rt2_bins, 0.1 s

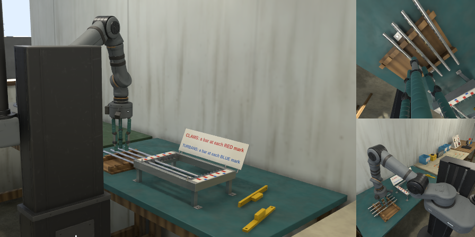R 253 -455 80, 0 1 -100, 0 -100 -1, 38. Base. Camera -1214 573 580, 72 -67 -20, -68 -73 2

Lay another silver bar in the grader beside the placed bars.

0 128 128 124 128 128 128 180 128 128 128
